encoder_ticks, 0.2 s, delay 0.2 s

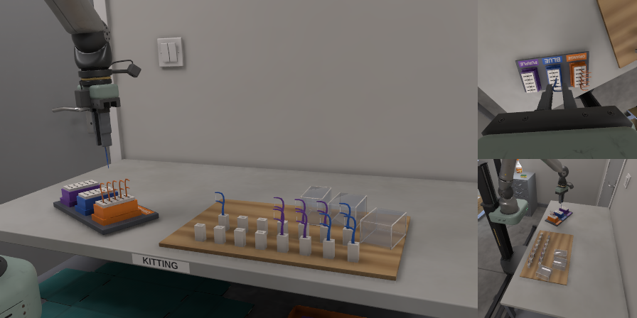R joints 9 16 20 113 -8 54 42, 475 64 168, -1 -2 -100, -44 -90 2, 19. Torso joints 521. Base. Camera -343 -639 359, 88 41 -23, 41 -91 -5
2149,2224,2281,3330,1958,2659,2524,19,521,0,0,2048

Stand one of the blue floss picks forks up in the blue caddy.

2133,2266,2277,3349,1934,2603,2532,17,521,0,0,2048
